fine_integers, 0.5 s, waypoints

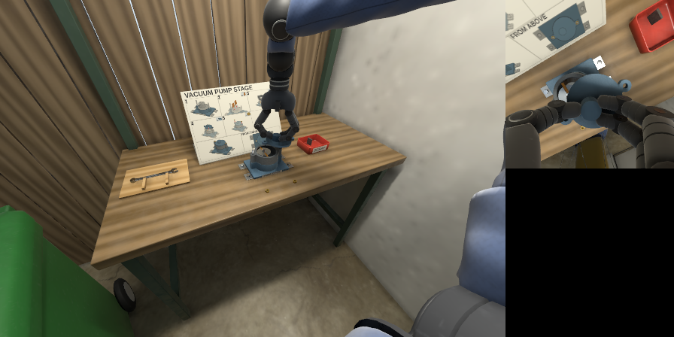R 694 -240 140, 0 -3 -100, -37 -93 3, 21, tips 0 -23 158, 15 21 160, -15 20 160. Base. Head -13 39. Camera 139 -25 474, 76 -17 -63, -22 -98 0
69388,-23961,14038,30530,-5909,124,2127,0,-2328,15842,1517,2075,15973,-1517,2023,16036,0,0,0,-2229,6799

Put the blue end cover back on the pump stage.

70621,-19583,12629,30470,-5877,184,701,0,-1323,15327,1517,1094,15474,-1517,937,15441,58,-9,2,-2224,6798
